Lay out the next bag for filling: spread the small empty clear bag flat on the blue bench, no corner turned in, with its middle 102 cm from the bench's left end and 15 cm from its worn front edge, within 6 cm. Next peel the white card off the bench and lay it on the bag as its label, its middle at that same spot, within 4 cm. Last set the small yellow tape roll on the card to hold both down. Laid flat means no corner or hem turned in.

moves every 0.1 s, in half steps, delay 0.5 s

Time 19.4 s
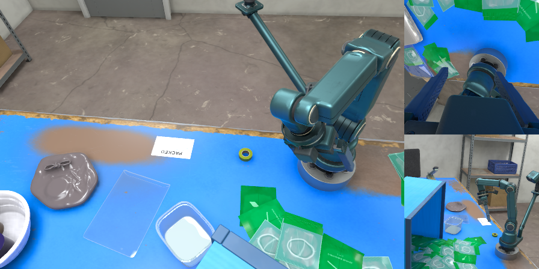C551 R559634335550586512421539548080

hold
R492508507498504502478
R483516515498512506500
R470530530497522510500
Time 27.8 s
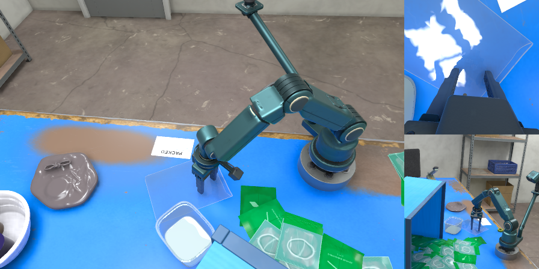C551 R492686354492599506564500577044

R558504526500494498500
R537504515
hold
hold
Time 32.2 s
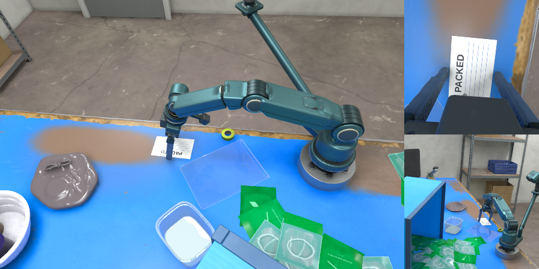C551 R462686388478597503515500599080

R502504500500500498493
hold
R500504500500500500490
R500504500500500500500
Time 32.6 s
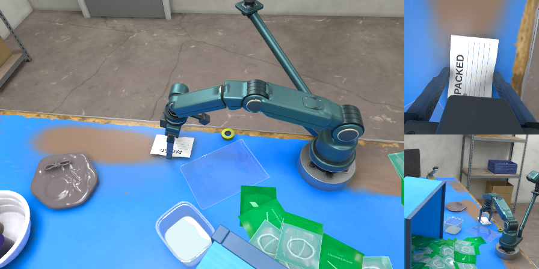C551 R462686388477597503515500599074

R500502500500500500490
R500502500500500500490
R500502500500500500490
R500500500500500500490
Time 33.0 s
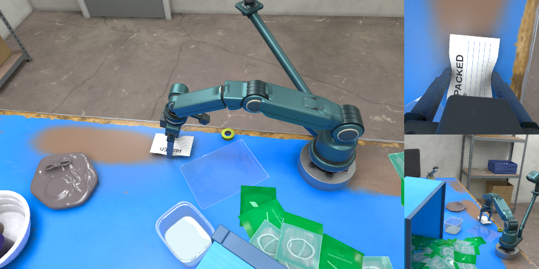C551 R462686388478597503515500599060

R500498500500500500490
R500488500500500500490
R500476500500500500490
R500466500
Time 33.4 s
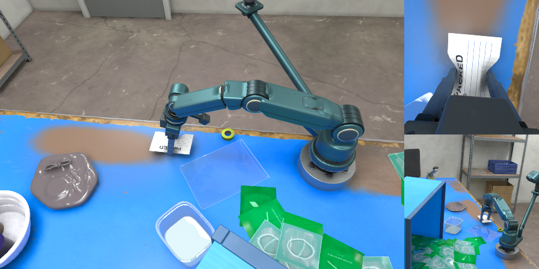C551 R462686388478597503515500599041

R500464500
R500472500
R500484500
hold
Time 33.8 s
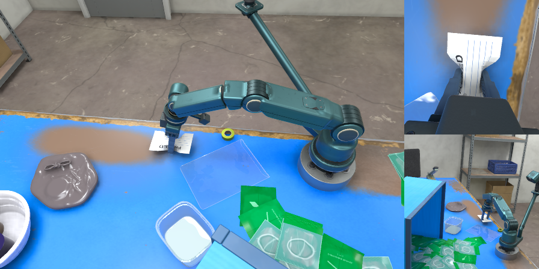C551 R462685388478597503515500599024

hold
hold
R515500491
R535500481500498498500
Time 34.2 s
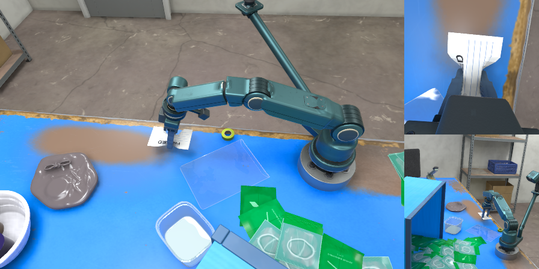C551 R462680388478597503515500599025

R558500468
R575502460500496496500
R591502453500494496500
R606502446500492494500
R618504437498492494500
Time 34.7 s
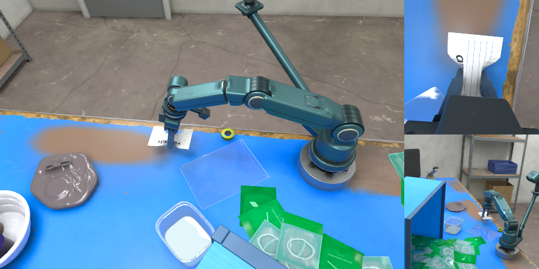C551 R462680388478597503515500599025

R626506435497492492500
R622510437497494492500
R602518448
R577526460500498494500
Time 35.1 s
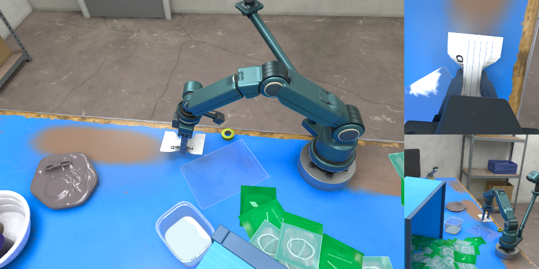C551 R474680381478598503513500599025

R550528474
R529524484500500498517
R514516493
R506508498500500500523
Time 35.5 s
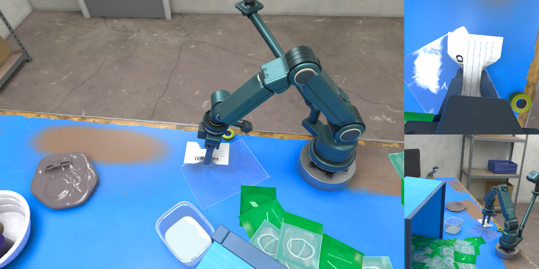C551 R490680372480598502509500600025

R502504500
R502502500500498498517
hold
hold
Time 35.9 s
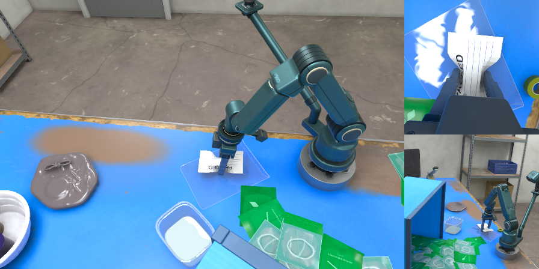C551 R501684367482598501508500600039

R500500500500498500500
hold
hold
hold
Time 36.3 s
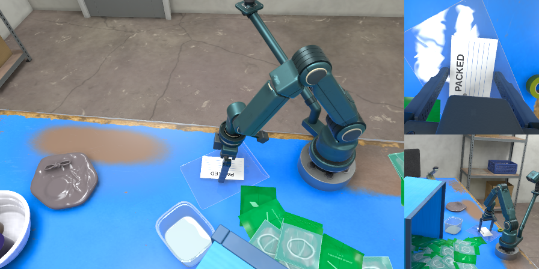C551 R501685367483598501508500600080

R500488500
R500476504500502500478
R503464516500508498500
R506462532500516494500
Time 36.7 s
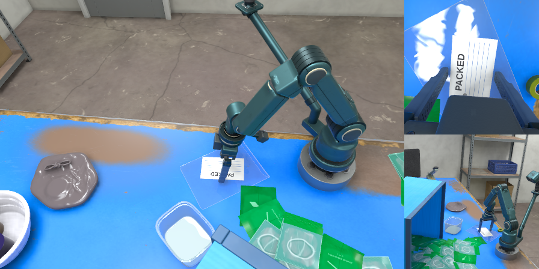C551 R501685367483599501507500600080

R512472555499528490500
R516484575497538488500
R519496591497546486500
R521502597495548484500
R521504599495548484500
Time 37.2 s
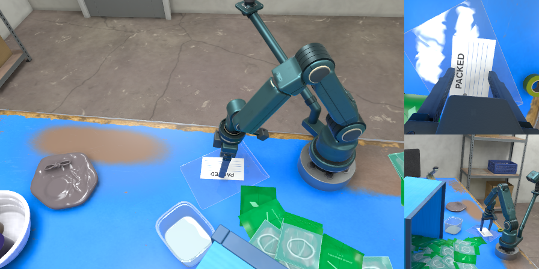C551 R501683367483599501508500600058

R521502595495546484500
R518502579495540488500
R514502559497530490500
R509502535498518494500
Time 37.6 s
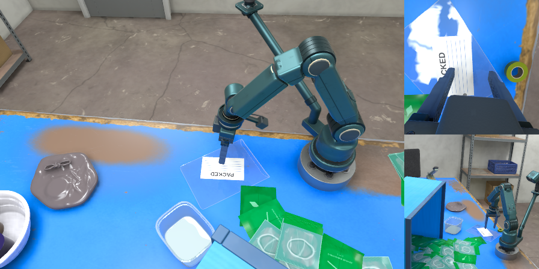C551 R503679376488599502522500598058

hold
hold
R500500502
hold
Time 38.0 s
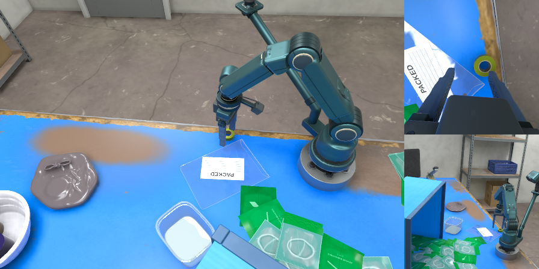C551 R507679392498600501549501587058

hold
R498512500
R496524502
R496534502
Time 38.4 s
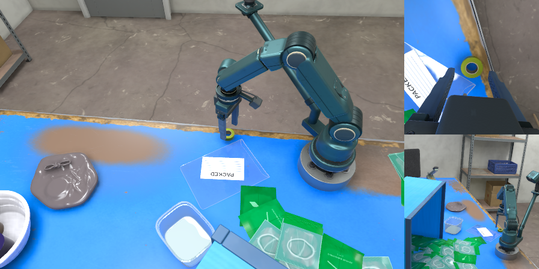C551 R508680397500600499556500583058

R496534502
R498526502
hold
hold
R500500500500500500478
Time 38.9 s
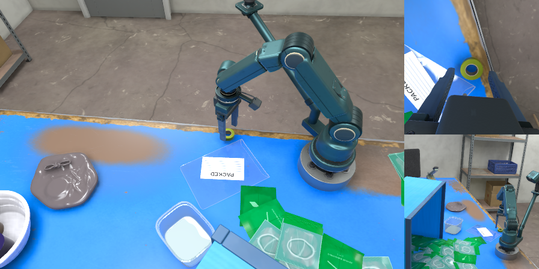C551 R507682397500600500555500583058

hold
hold
hold
R500498500
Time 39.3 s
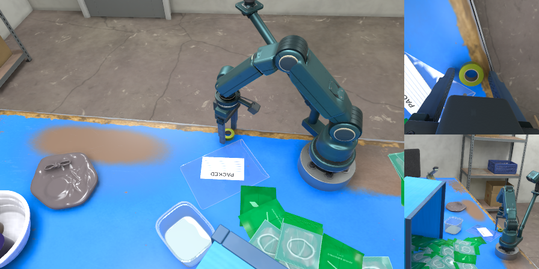C551 R507686397500600500556500583058

R500490500500500500494
R500480500
R500470500
R500468500
R500476500
hold
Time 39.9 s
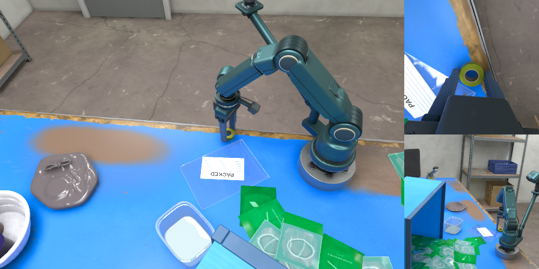C551 R507685397500600500556500583041

hold
hold
hold
R497500482
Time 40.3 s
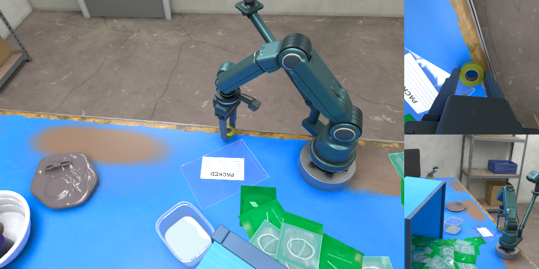C551 R507682397500600500556500583041

R493500458
R486500423
R482500393
R479502375
R481506373
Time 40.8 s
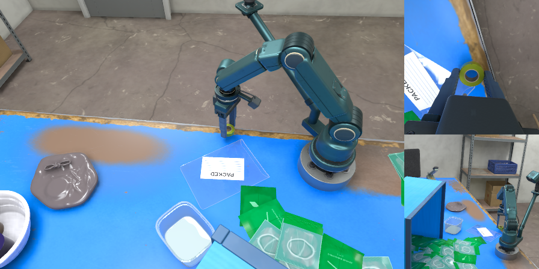C551 R507680397500600500556500583041

R482518393
R488528419
R492530448
R496524472
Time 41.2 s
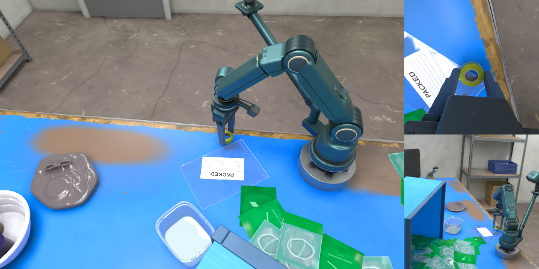C551 R505680388500600500556500583041

hold
hold
hold
hold
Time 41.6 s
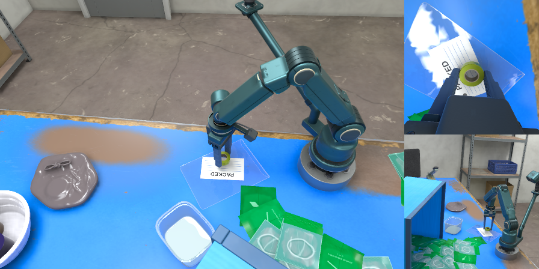C551 R502682370500600500555500583041

R500500500502500500525
hold
hold
hold
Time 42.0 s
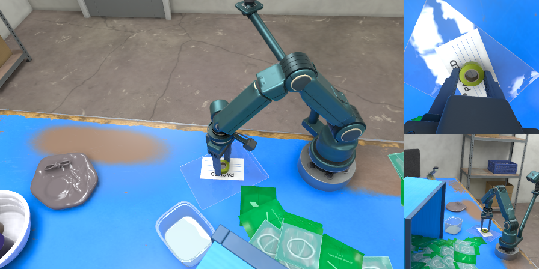C551 R502685367500600499556500583041

R500494500
R500482500
R500456500500500500514
R500424500
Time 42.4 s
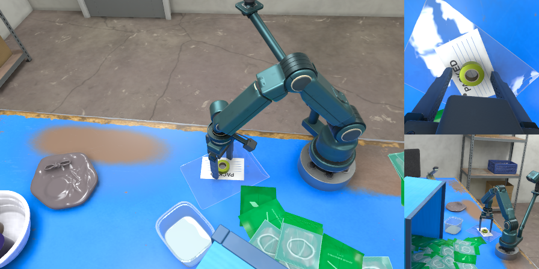C551 R502685367500600500556500583066

R500396500
R500376500
R500380500
R502400500
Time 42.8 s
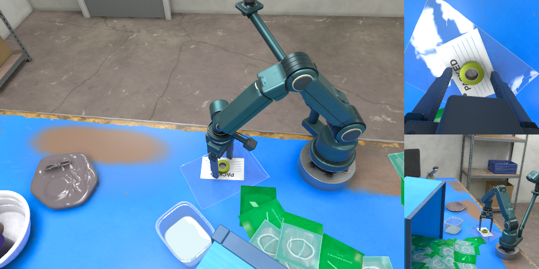C551 R502684367500600500556499583066

R502430500
hold
R500484500
hold
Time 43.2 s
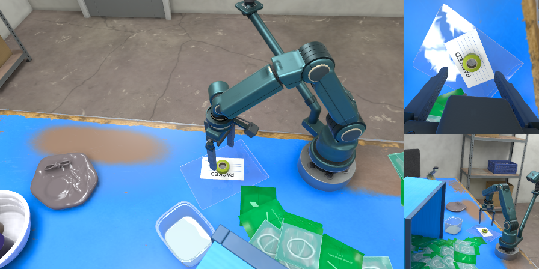C551 R502668367500600500556500583080

hold
hold
hold
hold
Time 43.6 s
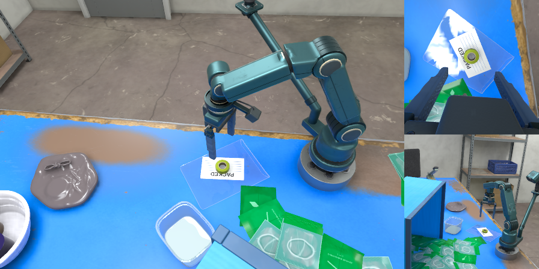C551 R502657367500600500556500583080

hold
hold
hold
hold
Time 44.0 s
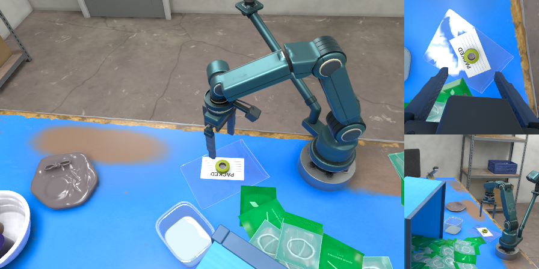C551 R502656367500600500556499583080

hold
hold
hold
hold
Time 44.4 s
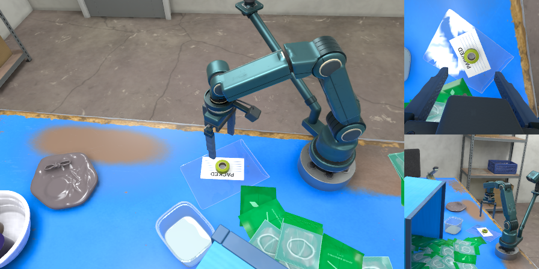C551 R502657367500600500556499583080

done
